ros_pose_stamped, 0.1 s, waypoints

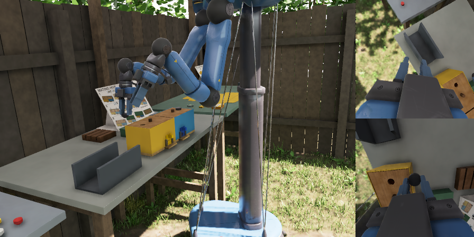R 534 117 198, 9 12 -99, 87 -50 2, 31. L 451 433 305, 51 16 -85, 31 -95 0, 32. Base. Camera 341 1495 505, -4 -97 -25, -100 6 -6
right_pose: {position: {x: 0.5343, y: 0.1167, z: 0.1979}, orientation: {x: -0.863, y: -0.500, z: -0.067, w: 0.030}}
right_gripper: {position: 0.0313}
left_pose: {position: {x: 0.4510, y: 0.4332, z: 0.3049}, orientation: {x: -0.949, y: -0.149, z: -0.273, w: 0.042}}
left_gripper: {position: 0.0324}
base: {forward: 0.0000, left: 0.0000, turn_left: 0.000}

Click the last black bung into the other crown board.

right_pose: {position: {x: 0.4955, y: 0.1390, z: 0.2079}, orientation: {x: -0.917, y: -0.392, z: -0.076, w: 0.021}}
right_gripper: {position: 0.0004}
left_pose: {position: {x: 0.4507, y: 0.4332, z: 0.3050}, orientation: {x: -0.949, y: -0.149, z: -0.273, w: 0.043}}
